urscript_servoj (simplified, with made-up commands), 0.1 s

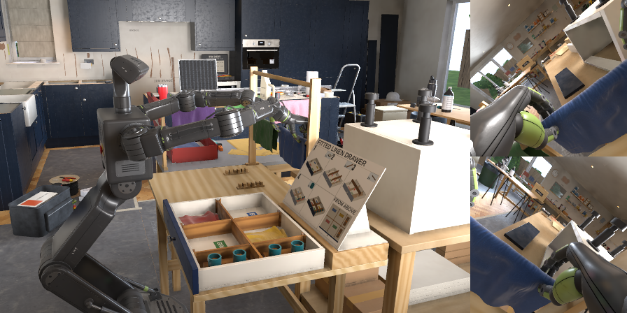R joints 105 23 -101 61 63 -50 53, 742 -145 301, 35 0 -94, 94 0 35, 18, tips 15 29 125, 25 62 127, 7 62 126, -10 40 58, -21 41 52. L joints 103 12 -99 50 69 -45 43, 755 69 298, 34 -5 -94, -93 13 -34, 18, tips 16 -31 124, 24 -65 126, 6 -64 125, -9 -41 59, -21 -40 53. Torso joints 377. Base. Camera -169 -1615 717, 36 89 -28, 93 -38 0
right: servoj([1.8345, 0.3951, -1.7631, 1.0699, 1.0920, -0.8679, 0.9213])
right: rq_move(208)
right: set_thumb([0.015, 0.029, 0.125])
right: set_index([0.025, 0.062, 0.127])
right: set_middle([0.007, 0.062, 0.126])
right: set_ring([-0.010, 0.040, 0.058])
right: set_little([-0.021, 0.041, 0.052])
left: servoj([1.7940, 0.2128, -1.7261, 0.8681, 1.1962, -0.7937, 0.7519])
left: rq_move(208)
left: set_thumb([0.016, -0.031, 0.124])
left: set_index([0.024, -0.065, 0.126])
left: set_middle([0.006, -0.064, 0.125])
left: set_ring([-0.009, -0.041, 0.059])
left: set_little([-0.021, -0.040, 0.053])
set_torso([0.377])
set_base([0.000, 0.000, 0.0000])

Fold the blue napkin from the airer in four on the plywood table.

right: servoj([1.8341, 0.3944, -1.7632, 1.0686, 1.0931, -0.8666, 0.9186])
right: rq_move(248)
right: set_thumb([0.017, 0.052, 0.118])
right: set_index([0.022, 0.049, 0.122])
right: set_middle([0.005, 0.051, 0.121])
right: set_ring([-0.010, 0.041, 0.057])
left: servoj([1.7929, 0.2131, -1.7265, 0.8679, 1.1964, -0.7931, 0.7510])
left: rq_move(247)
left: set_thumb([0.017, -0.050, 0.118])
left: set_index([0.022, -0.053, 0.123])
left: set_middle([0.005, -0.054, 0.122])
left: set_ring([-0.010, -0.042, 0.057])
left: set_little([-0.021, -0.041, 0.052])
